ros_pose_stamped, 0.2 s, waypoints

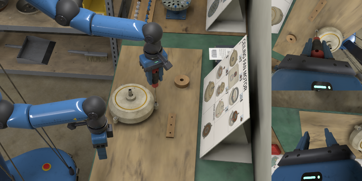R 489 -230 139, 0 0 -100, -15 99 0, 52. L 672 53 200, 1 -1 -100, -90 -44 -1, 33. Base. Camera 717 -1154 1436, -7 68 -73, 100 4 -6
right_pose: {position: {x: 0.4887, y: -0.2300, z: 0.1392}, orientation: {x: 0.075, y: -0.997, z: 0.001, w: 0.000}}
right_gripper: {position: 0.0523}
left_pose: {position: {x: 0.6718, y: 0.0528, z: 0.2005}, orientation: {x: 0.847, y: -0.531, z: 0.009, w: 0.001}}
left_gripper: {position: 0.0326}
base: {forward: 0.0000, left: 0.0000, turn_left: 0.000}

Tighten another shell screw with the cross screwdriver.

right_pose: {position: {x: 0.4897, y: -0.2299, z: 0.1388}, orientation: {x: 0.075, y: -0.997, z: 0.001, w: 0.001}}
left_pose: {position: {x: 0.6706, y: 0.0532, z: 0.1961}, orientation: {x: 0.691, y: -0.723, z: 0.002, w: 0.004}}
left_gripper: {position: 0.0000}
base: {forward: 0.0000, left: -0.0001, turn_left: 0.000}
